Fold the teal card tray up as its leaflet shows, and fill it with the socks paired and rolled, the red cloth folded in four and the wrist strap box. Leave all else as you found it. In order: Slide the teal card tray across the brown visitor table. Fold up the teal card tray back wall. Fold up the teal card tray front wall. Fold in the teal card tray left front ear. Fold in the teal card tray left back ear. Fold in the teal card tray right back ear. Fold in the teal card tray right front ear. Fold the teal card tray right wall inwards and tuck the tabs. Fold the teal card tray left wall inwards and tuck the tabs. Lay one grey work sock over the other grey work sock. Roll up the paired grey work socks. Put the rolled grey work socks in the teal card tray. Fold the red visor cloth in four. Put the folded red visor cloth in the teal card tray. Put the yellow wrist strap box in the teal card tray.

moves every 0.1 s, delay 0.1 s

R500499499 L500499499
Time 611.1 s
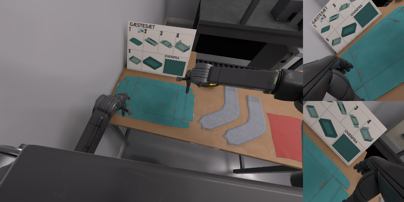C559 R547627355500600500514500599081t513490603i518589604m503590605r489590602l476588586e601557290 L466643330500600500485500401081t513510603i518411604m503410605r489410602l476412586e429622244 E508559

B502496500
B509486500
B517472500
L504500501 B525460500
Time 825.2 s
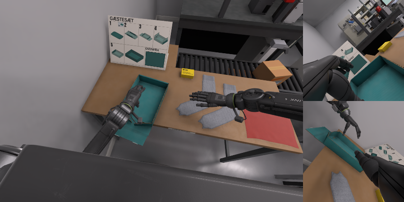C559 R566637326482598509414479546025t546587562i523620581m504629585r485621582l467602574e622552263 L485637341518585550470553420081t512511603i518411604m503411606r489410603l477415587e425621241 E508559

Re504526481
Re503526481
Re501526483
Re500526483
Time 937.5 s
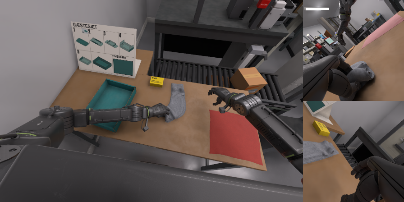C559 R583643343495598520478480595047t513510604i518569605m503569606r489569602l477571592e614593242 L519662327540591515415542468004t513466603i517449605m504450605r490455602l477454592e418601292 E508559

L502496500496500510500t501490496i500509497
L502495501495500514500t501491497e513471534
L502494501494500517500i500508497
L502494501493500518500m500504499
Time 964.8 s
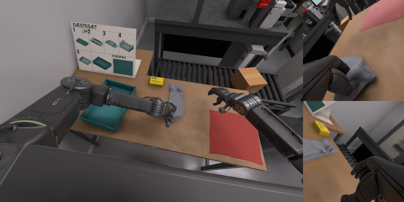C559 R583643342495598520478480595047t513510604i518569605m503569606r489569602l477571592e614592242 L524657324496600497422495437003t514462601i513445605m503448604r489451603l477450592e436586312 E508559

L488487484488500515500
L488489483489500514500t504471480
L487492481490500512500
L487494480491500511500
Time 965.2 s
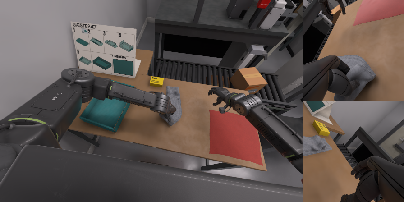C559 R583643342495598520478480595047t513510604i518569605m503569606r489569602l477571592e614592242 L520654319481597485425476439002t514462601i513446605m503448604r489451603l476450592e439580315 E508559

L487495480491500511500
L487496480491500511500
L487496480492500510500e506492504
L487496480492500510500e505493503
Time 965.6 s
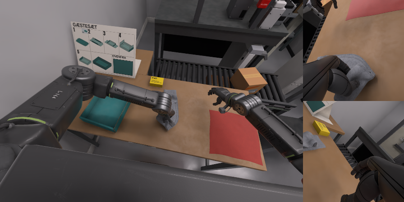C559 R583643342495598520478480595047t513510604i518569605m503569606r489569602l477571592e614592242 L517652313471593477428464442002t514462601i513446605m503448604r489451603l476450592e440578316 E508559

L488496482493500509500
L490497486494500507500
L493498490496500505500
hold
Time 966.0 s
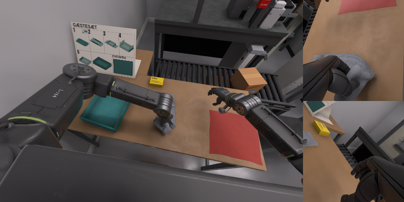C559 R583644342495598520478480595047t513510604i518569605m503569606r489569602l477571592e613593242 L513651307462588470432452445002t515462601i513446605m503448604r489451603l476450592e441577317 E508559

hold
hold
hold
L500500500498499502500e505497502
L501501502496499504500e511493504
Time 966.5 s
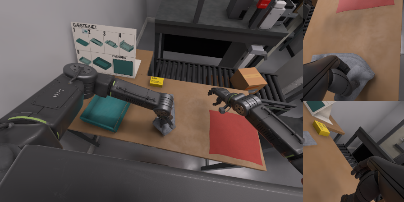C559 R583644342495598520478480595047t513510604i518569605m503569606r489569602l477571592e613593242 L512651306461587469433450446002t515462601i513446605m503448604r489451603l476450592e442577317 E508559

L503502504493498507500e520490505
L504503505491497510500e525492504
L505503506490496512500e528495502
L505503506489496513500e530496501
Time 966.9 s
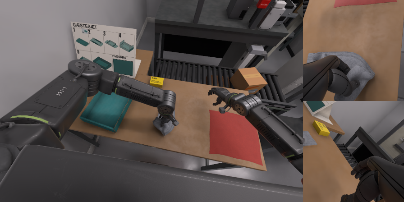C559 R583643342495598520478480595047t513510604i518569605m503569606r489569602l477571592e614592242 L513652307455581462438441448002t515462601i513446605m503448604r489451603l476450592e446575318 E508559

L505503506489495513500e533494500
L505504506488495513500e535492499
L506505507488495513500e537493497
L506506507489495512500e537497495
